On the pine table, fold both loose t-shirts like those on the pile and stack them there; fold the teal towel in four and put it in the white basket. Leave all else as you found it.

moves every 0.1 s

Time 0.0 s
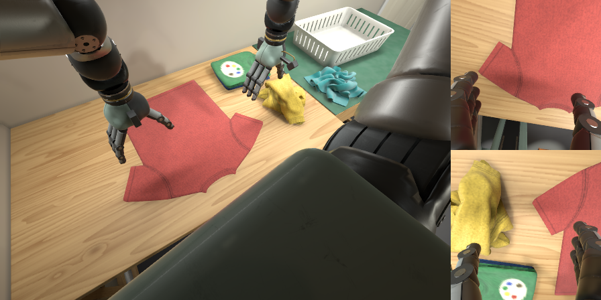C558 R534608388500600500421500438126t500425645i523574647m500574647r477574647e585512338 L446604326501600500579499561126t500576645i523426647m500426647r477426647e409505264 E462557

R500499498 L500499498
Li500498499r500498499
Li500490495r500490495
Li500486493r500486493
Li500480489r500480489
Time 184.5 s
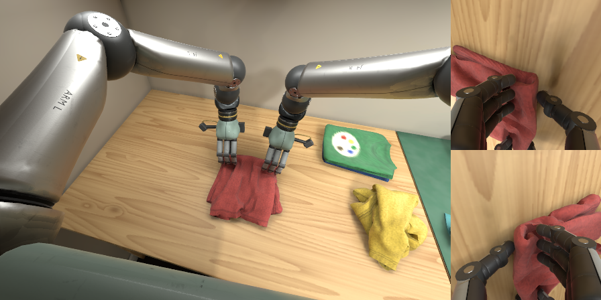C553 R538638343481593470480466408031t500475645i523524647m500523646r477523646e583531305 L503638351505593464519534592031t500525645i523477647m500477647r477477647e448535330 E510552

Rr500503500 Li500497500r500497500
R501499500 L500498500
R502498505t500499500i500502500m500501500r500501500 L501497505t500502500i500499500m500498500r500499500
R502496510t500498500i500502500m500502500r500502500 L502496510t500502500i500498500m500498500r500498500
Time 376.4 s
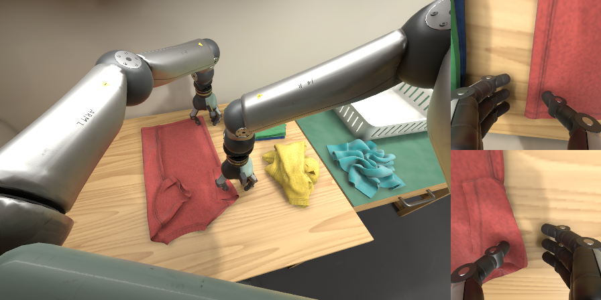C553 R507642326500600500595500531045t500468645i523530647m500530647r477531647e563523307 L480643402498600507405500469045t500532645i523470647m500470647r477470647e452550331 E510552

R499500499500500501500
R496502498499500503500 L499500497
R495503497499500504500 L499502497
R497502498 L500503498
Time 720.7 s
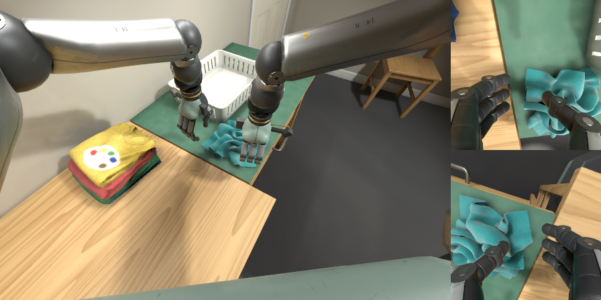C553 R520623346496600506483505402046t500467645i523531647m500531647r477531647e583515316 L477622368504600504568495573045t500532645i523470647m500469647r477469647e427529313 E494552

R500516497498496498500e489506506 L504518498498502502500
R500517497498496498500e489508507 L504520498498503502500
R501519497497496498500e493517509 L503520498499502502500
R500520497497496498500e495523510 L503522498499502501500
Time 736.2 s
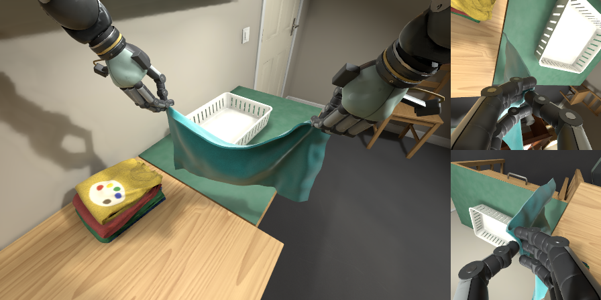C543 R550554330487588546471541414002t500482643i523494643m500501647r477496644e624503263 L461558360538589526530462588001t500507643i523505643m500489647r477503644e389509284 E496542

hold
hold
hold
hold
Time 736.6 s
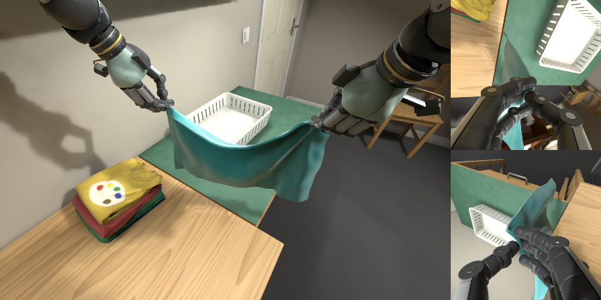C543 R550554330487588546471541414002t500482643i523494643m500501647r477496644e624503263 L461558360538589526530462588001t500507643i523505643m500489647r477503644e389509284 E496542

hold
hold
hold
hold
hold
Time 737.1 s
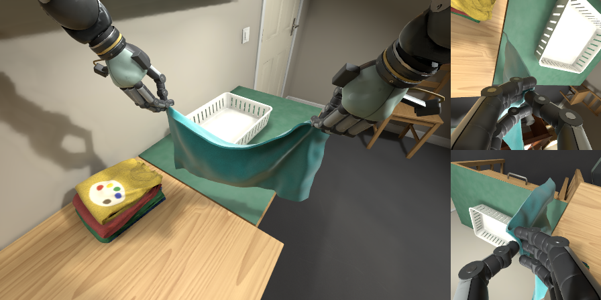C543 R550554330487588546471541414002t500482643i523494643m500501647r477496644e624503263 L461558360538589526530462588001t500507643i523505643m500489647r477503644e389509284 E496542

hold
hold
hold
hold
hold
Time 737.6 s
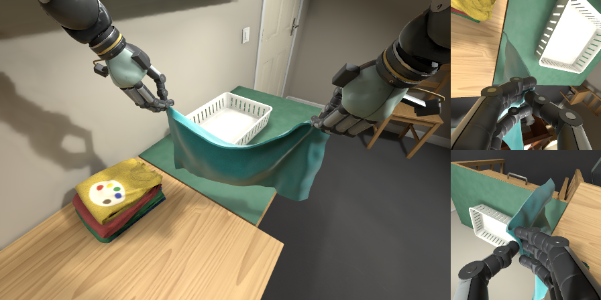C543 R550554330487588546471541414002t500482643i523494643m500501647r477496644e624503263 L461558360538589526530462588001t500507643i523505643m500489647r477503644e389509284 E496542

hold
hold
hold
hold
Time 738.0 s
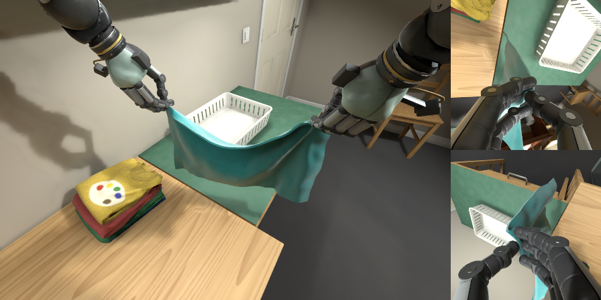C543 R550554330487588546471541414002t500482643i523494643m500501647r477496644e624503263 L461558360538589526530462588001t500507643i523505643m500489647r477503644e389509284 E496542

hold
hold
hold
hold
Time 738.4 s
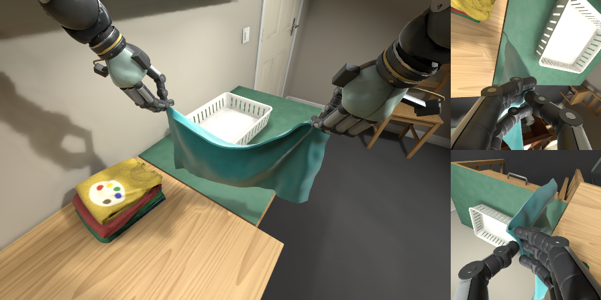C543 R550554330487588546471541414002t500482643i523494643m500501647r477496644e624503263 L461558360538589526530462588001t500507643i523505643m500489647r477503644e389509284 E496542

hold
hold
hold
hold
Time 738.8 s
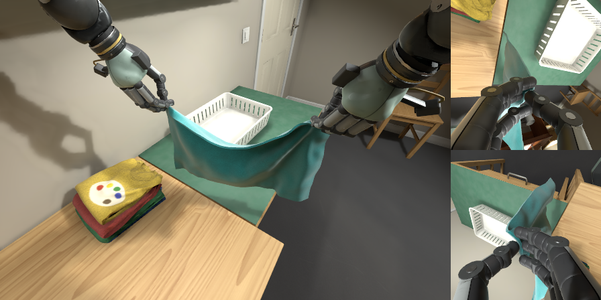C543 R550554330487588546471541414002t500482643i523494643m500501647r477496644e624503263 L461558360538589526530462588001t500507643i523505643m500489647r477503644e389509284 E496542

hold
hold
R503505498 L504500499
R504510498 L505505498
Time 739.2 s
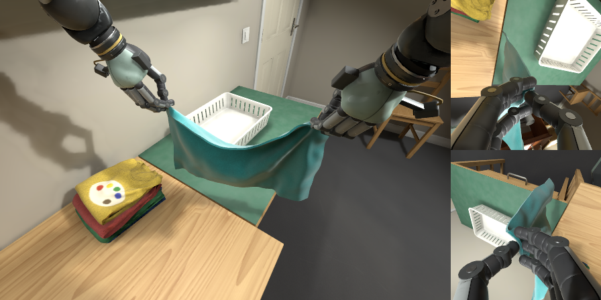C543 R550555330487588546471541414002t500482643i523494643m500501647r477496644e624504263 L461559360538589526530461587001t500507643i523505643m500489647r477503644e388509284 E496542

R504512498 L505510497
R502512498 L502510498
R503512498501499500500 L501508498502499499500
R505511498503498500500 L503506496503499498500
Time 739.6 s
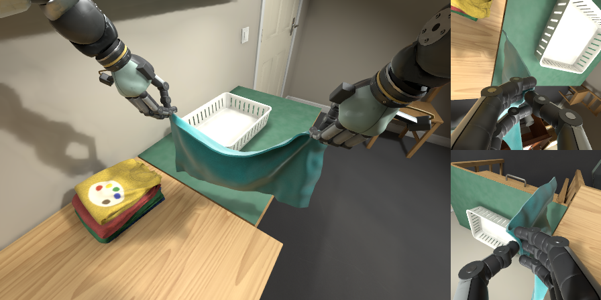C543 R551561330486587546471541414002t500482643i523494643m500501647r477496644e626507264 L462563360538588527529460587001t500507643i523505643m500489647r477503644e386512284 E496542

R509509497504497501500 L506503493504499498500
R511507497504497501500 L508501492505499498500
R512506498503498501500 L509501492504499497500
R510506499503498500500 L506501494503499497500
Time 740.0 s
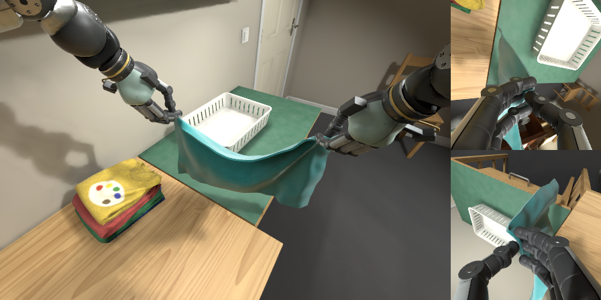C543 R556565330483584551474546415002t500482643i523494643m500501647r477496644e632516261 L465564357541585534526454585001t500507643i523505643m500489647r477503644e382515283 E496542

R505503499 L503500497502499498500
L500500498
hold
L499499498
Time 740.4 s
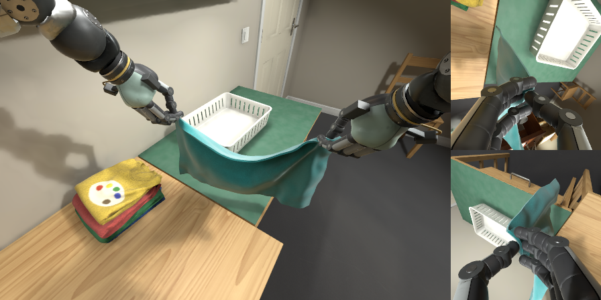C543 R557566330483584552475547415002t500482643i523494643m500501647r477496644e633518260 L466565357542584535525452584001t500507643i523505643m500489647r477503644e381516282 E496542

R500499498
hold
hold
hold
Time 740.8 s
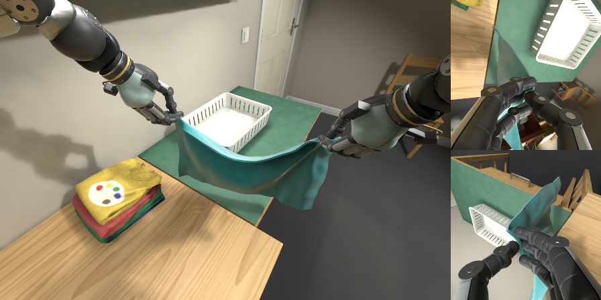C543 R557566330483584552475547415002t500482643i523494643m500501647r477496644e633518260 L466564357542584535525452584001t500507643i523505643m500489647r477503644e381516282 E496542

hold
hold
hold
E502498
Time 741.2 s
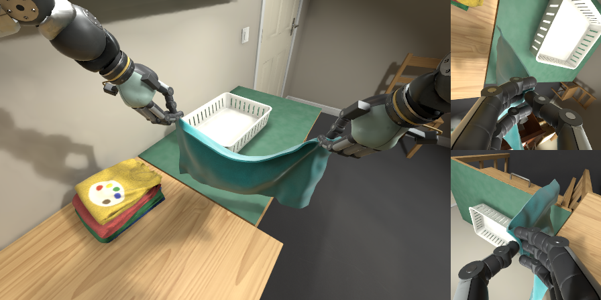C543 R557566330483584552475547415002t500482643i523494643m500501647r477496644e633518260 L466564357542584535525452584001t500507643i523505643m500489647r477503644e381516282 E496542

E514482
E536454
E563419
E586390
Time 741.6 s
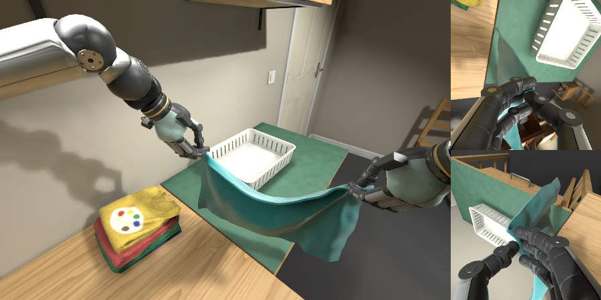C530 R574571316492584554461547421002t500482643i523494643m500501647r477496644e637523234 L489570358547584527539452579001t500507643i523505643m500489647r477503644e392521299 E506529

E599373
E600372
E588387
E566415
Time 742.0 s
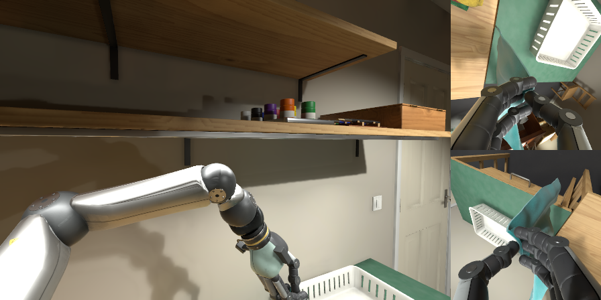C502 R601582282512584553435547440002t500482643i523494643m500501647r477496644e630535182 L537581352554584508565452559001t500507643i523505643m500489647r477503644e426533332 E527502

hold
hold
hold
hold
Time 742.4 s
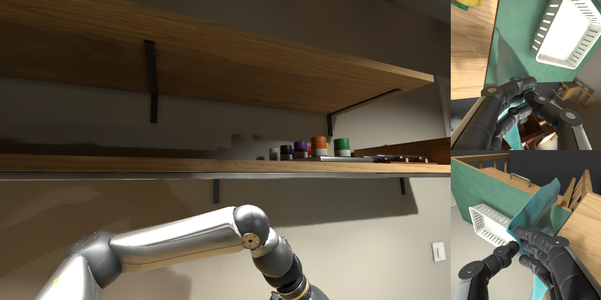C493 R608587269519584551428547449002t500482643i523494643m500501647r477496644e623539167 L554585347555584501572452550001t500507643i523505643m500489647r477503644e440537342 E535492

hold
hold
hold
hold
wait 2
